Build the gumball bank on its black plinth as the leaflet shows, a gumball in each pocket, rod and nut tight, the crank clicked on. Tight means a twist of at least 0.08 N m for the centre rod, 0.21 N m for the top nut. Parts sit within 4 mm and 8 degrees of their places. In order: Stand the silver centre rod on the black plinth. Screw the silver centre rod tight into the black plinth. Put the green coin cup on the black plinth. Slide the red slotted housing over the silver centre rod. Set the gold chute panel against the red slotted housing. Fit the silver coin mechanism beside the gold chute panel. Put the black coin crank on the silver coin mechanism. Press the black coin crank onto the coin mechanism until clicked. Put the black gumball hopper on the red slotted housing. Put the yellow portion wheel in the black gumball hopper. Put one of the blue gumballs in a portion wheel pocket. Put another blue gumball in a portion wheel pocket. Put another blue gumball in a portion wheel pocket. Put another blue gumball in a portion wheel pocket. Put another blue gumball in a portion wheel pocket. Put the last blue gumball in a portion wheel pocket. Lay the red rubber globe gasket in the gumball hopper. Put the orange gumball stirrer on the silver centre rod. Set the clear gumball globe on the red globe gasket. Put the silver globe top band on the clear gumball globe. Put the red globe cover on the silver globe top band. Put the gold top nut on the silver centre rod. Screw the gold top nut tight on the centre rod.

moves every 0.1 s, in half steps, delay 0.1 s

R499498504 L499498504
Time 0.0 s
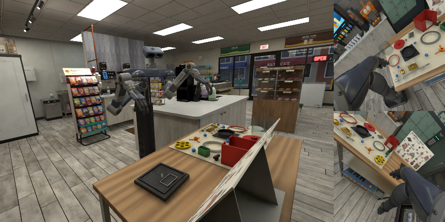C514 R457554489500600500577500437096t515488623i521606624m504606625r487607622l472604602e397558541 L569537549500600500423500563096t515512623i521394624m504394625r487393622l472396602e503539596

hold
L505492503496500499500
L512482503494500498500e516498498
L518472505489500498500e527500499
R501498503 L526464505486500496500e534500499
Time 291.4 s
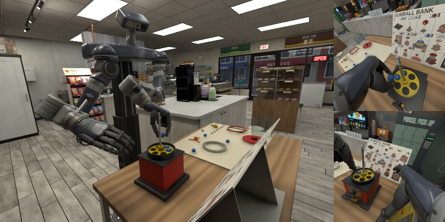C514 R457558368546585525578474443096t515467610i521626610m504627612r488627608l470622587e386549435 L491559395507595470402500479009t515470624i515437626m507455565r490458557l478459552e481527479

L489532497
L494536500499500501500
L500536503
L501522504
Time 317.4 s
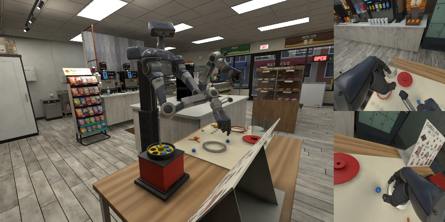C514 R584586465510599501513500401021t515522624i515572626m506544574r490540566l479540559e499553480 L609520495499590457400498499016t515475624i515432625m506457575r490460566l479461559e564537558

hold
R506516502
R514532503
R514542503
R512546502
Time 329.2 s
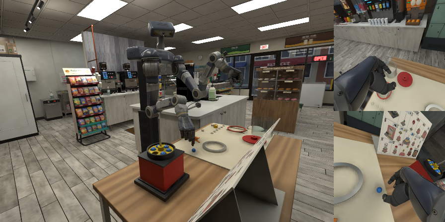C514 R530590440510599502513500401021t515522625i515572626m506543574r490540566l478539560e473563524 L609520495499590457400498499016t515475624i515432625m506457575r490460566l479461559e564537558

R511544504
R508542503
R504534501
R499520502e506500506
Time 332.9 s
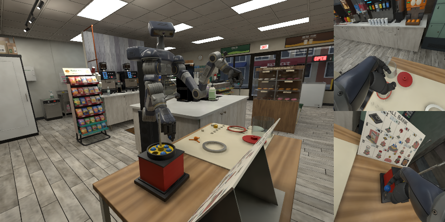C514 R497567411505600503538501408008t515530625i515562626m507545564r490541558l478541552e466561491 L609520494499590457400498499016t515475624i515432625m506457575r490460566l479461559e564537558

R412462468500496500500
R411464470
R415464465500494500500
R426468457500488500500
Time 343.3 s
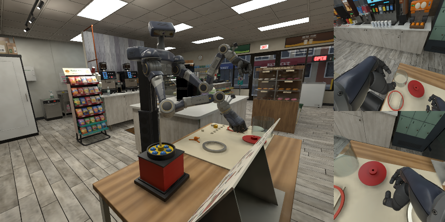C514 R606587473522592533554517417012t517527606i517566607m506543574r490540566l479539559e504547472 L630505510499590457400498499016t515475624i515432625m506457575r490460566l479461559e577526561

R558510587e567480526 L497498501
R555506590500502500500e567478533
R552502591e567474537
R548500585e562474539
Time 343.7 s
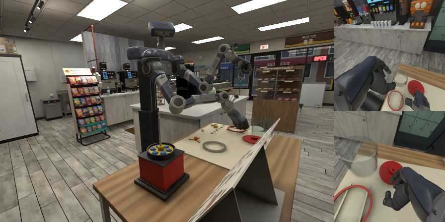C514 R619589492522591534553518417012t517527606i517566607m506543574r490540566l479539559e518542479 L630505509499590457400498499016t515475624i515432625m506457575r490460566l479461559e577526561

R538498571e550476537
R525496554
R511496527
hold
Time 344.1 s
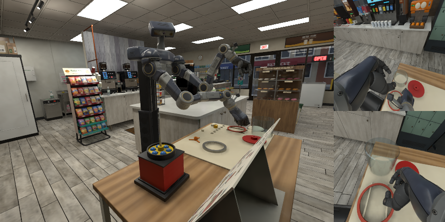C514 R627589507522591534553518417012t517527606i517566607m506543574r490540566l479539559e526539485 L630505510499590457400498499016t515475624i515432625m506457575r490460566l479461559e577526561

R496498499501500498500
hold
hold
hold
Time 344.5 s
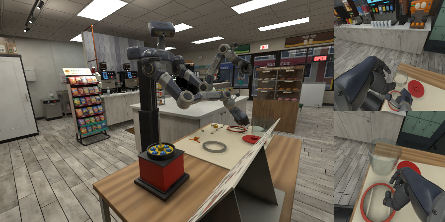C514 R627589507523591534553518417012t517527606i517566607m506543574r490540566l479539559e526539485 L630505510499590457400498499016t515475624i515432625m506457575r490460566l479461559e577526561

hold
hold
R496500499
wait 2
R500500500
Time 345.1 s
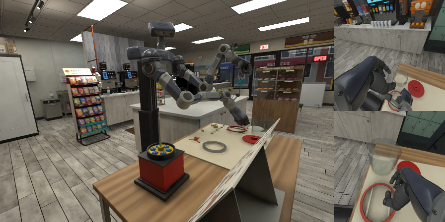C514 R627589506523591534553518417012t517527606i517566607m506543574r490540566l479539559e526539485 L630505510499590457400498499016t515475624i515432625m506457575r490460566l479461559e577526561

R508516496
R517532495
R519544494
R517550493
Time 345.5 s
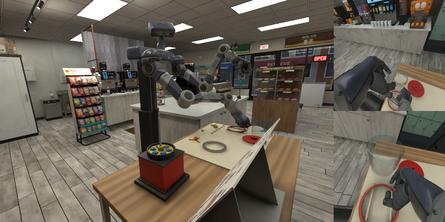C514 R631596505523591534553518417012t517527606i517566607m506543574r490540566l479539559e528538488 L630505510499590457400498499016t515475624i515432625m506457575r490460566l479461559e577526561

R510546497
R502538501
R497522501
hold
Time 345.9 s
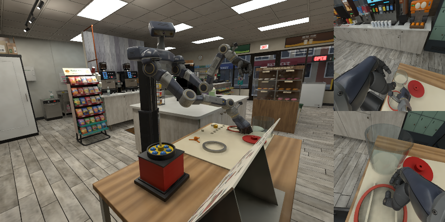C514 R633604505523591534553517417012t517527606i518565607m506543574r490540566l479539559e530537491 L630505510499590457400498499016t515475624i515432625m506457575r490460566l479461559e577526561

hold
Ri499501501
Rt500504500i500497501
Rt500505500i500496501
hold
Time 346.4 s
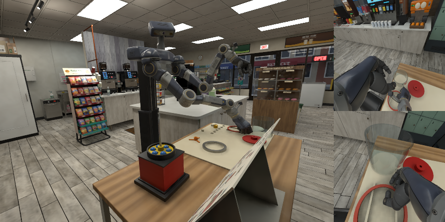C514 R633604505523591534553517417008t517530606i518564607m506543574r490540566l479539559e530537491 L630505510499590457400498499016t515475624i515432625m506457575r490460566l479461559e577526561

Ri500496500
Rt500502500i500495500
hold
Rt501502500i501495500
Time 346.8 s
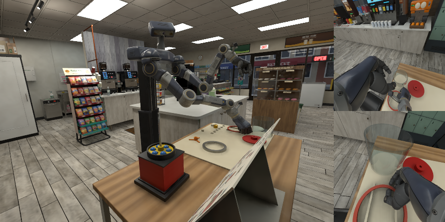C514 R633604504523591534553517417003t517533606i518560608m506543574r490540566l479539559e530537491 L630505510499590457400498499016t515475624i515432625m506457575r490460566l479461559e577526561

Rt501503500i501495500
R495502502
Rt500503500i500495500
Rt500498500i500495500
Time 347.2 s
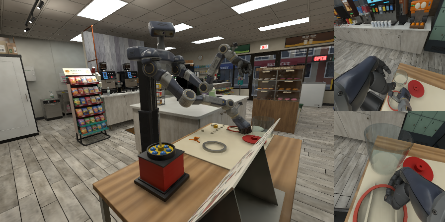C514 R632604505523591534553517417000t518536607i519556608m506543574r490540566l479539559e530537492 L630505510499590457400498499016t515475624i515432625m506457575r490460566l479461559e577526561

Rt500498500i500499500
Rt500504497i501496497m500500499r500500499l500500499
Rt501510494i502493494m500500497r500500497l500500497
Rt501512494i502490493l501500497
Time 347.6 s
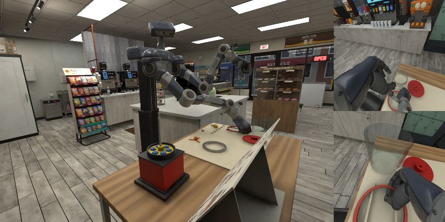C514 R632604505523591534553517417000t518536605i519554607m506543573r490540565l479539558e530537492 L630505510499590457400498499016t515475624i515432625m506457575r490460566l479461559e577526561

Rm500500497r500500497
Rt501506498i500494498m500500497r500500497l501501498
Rm500500497l500500498
Rt501505498m500500497r500500497l500500498
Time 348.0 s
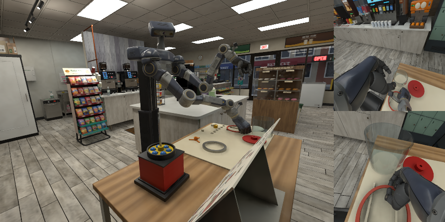C514 R632604505523591534553517417000t517537605i519553607m506544569r490540561l479540555e530537492 L630505510499590457400498499016t515475624i515432625m506457575r490460566l479461559e577526561

R496498501t501507497i501493496m500500497l500500498
R496480501t502509496i502492495m500500497r500501497l500501498
R496456499t502507497i502493496m500500497l500501498
R498436499t501503499i500496498m500500497r500501498l500501498
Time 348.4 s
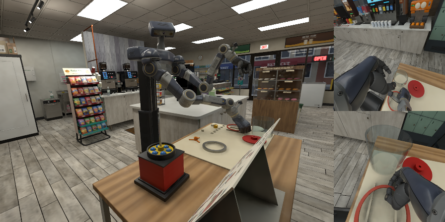C514 R632600505523591534553518417000t517537605i522553607m507544565r490541558l479540553e530537490 L630505510499590457400498499016t515475624i515432625m506457575r490460566l479461559e577526561

R497428501m500501498e506484479
R498432499t501504498i499495497r499501499l500501499
R498442499t501506497i501494497
R497468501t501505497i501496497r499501499
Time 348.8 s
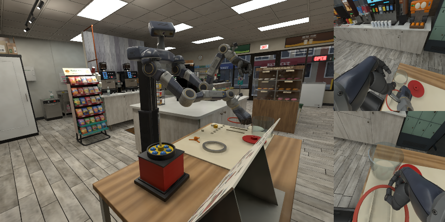C514 R632586505523591534553517417000t518536606i519553607m507544563r490542557l478542551e530535486 L630505510499590457400498499016t515475624i515432625m506457575r490460566l479461559e577526561

R497490501t501504498i501496498m500501500r500501499
hold
hold
R484484486498500499500 L502482494
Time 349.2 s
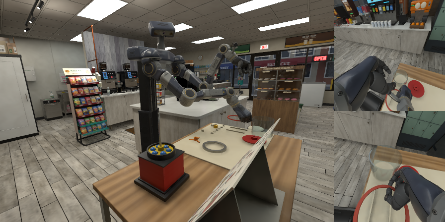C514 R632585505523591534553518417000t518536606i519553608m507545563r490542556l478542551e530535486 L630505510499590457400498499016t515475624i515432625m506457575r490460566l479461559e577526561

R466470471498498499500 L508464488
R450458455498496499500 L513448481
R441448445499496497500t501505498i501495497r500501500 L515440476
R436444441499496497500t501507497i501493496e447514451 L514446478
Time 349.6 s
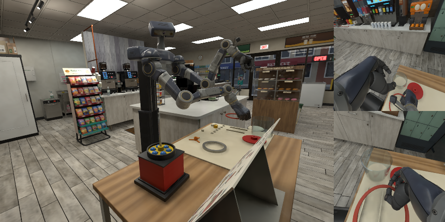C514 R623576495524591533555515418000t518536606i519553608m507545563r490543556l478542551e521539477 L634495506499590457400498499016t515475624i515432625m506457575r490460566l479461559e580515557

R434444440498494499500t501508496i501492495e449510454 L510460484
R434444442498494499500t502509495e450508461 L504478495
R434444442498494499500t502510494i502491494e451506465
R436444441498494499500t502511494i502490494e454504469 L499498504
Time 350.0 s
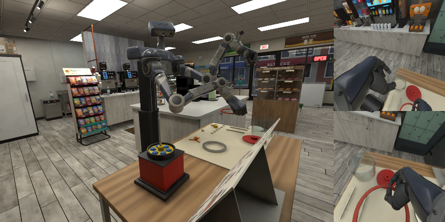C514 R609564482524592532558513420000t518537605i519553607m507545563r490543556l478542551e509542468 L636490503499590457400498499016t515475624i515432625m506457575r490460566l479461559e581510556

R434446440498496499500i502489494e455502471
R433450438498496499500e453502472
R431452437498494499500e452500474
R429456436496494499500e451500478
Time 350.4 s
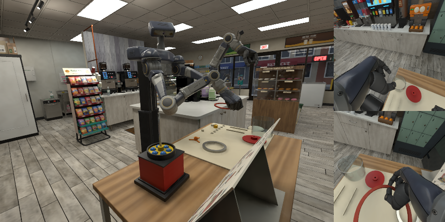C514 R594552467524592531561511421000t518537605i520553608m507545563r490543556l478542551e498543462 L636490503499590457400498499016t515475624i515432625m506457575r490460566l479461559e581510555

R430460434496494499500e449500482
R430464434498494499500t502509496i501491494e450500484
R428468434499494497500t502508497i501492495e450500486
R426472433499496497500t501504499i500496497r500500499e448500490
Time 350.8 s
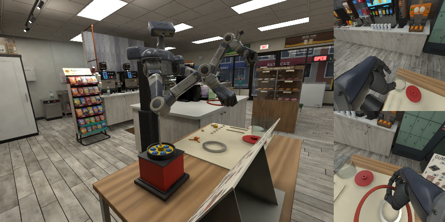C514 R579545452525592530564508424000t518537605i520553608m507545563r490543556l478542551e486543459 L636490503499590457400498499016t515475624i515432625m506457575r490460566l479461559e581510555

R426476433498496499500e451498493
R426478433496494499500i500495497e453496494
R426480433497494497500e455496495
R427482431499494497500e458494493
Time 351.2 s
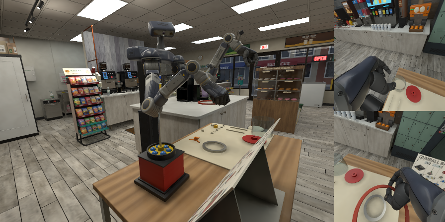C514 R563540436525592530567505426000t518536606i519553608m507545563r490543556l478542551e475543458 L635490503499590457400498499016t515475624i515432625m506457575r490460566l479461559e581510556

R427482431498494499500
R426482433496494499500t502506497
R424482432497496497500t502507496i501493496
R424482432499496497500t502506497i501495497
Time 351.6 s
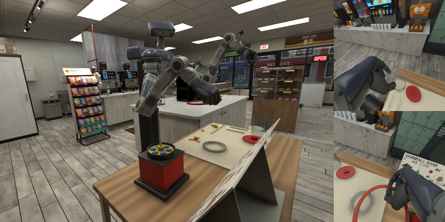C514 R546536420526592529571503429000t518536606i519553607m507545563r490543556l478542551e467541457 L636490503499590457400498499016t515475624i515432625m506457575r490460566l479461559e581510556

R426482433499494497500t501507497i501494496e467476484
R427482431497494497500t501508497i501492496e468472482
R427482431497496497500t501509496i501491495e474472482
R426482433496496499500t501511495i502490494e477468481
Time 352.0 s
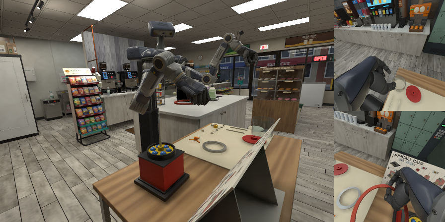C514 R530533404527592529573500432000t518537606i520553608m507545563r490543556l478542551e460536453 L635490503499590457400498499016t515475624i515432625m506457575r490460566l479461559e582510556

R426482433496494499500t501512494i501489493
R424482432497494497500t503511494i499489492
R426482433497496497500
R428484434497496497500i501489493
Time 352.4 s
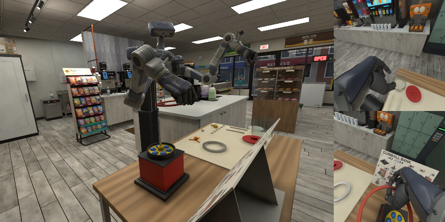C514 R514529388528592528576497435000t518537606i519553607m507545563r490543556l478542551e456527448 L635490503499590457400498499016t515475624i515432625m506457575r490460566l479461559e582510556

R432492440499496497500
R453522460498498499500
R475554480
R491572497e497524514
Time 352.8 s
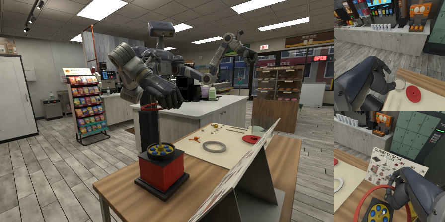C514 R503534378528592528578495437000t518537606i520553608m507545563r490543556l478542551e455522446 L635490503499590457400498499016t515475624i515432625m506457575r490460566l479461559e582510556

R499574504t501507496i500492495
R501576504498500499500t501506497i500494496
R499576504t501504498i500496497
R499576504
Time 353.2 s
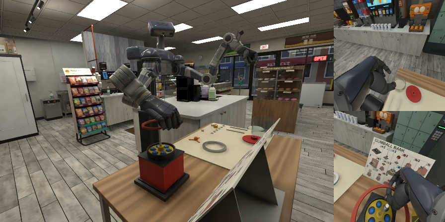C514 R503552378529592528578495437000t518536606i519553608m507545563r490543556l478542551e455529450 L636490503499590457400498499016t515475624i515432625m506457575r490460566l479461559e582510556

R499574504
R501566504
R501552504
R499530504
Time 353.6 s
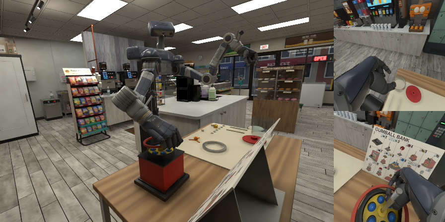C514 R503567378529592528578495437000t518536606i519553607m507545563r490543555l478542551e457534453 L636490503499590457400498499016t515475624i515432625m506457575r490460566l479461559e582510556

hold
hold
hold
hold
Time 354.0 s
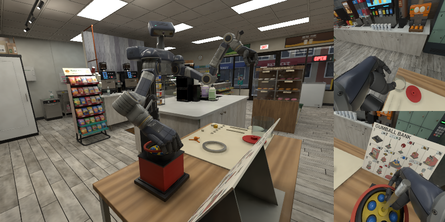C514 R503568378529592528578495437000t518536606i519553607m507545563r490543556l478542551e457534453 L635490503499590457400498499016t515475624i515432625m506457575r490460566l479461559e582510556

hold
R502496505 L500500506
hold
hold
hold
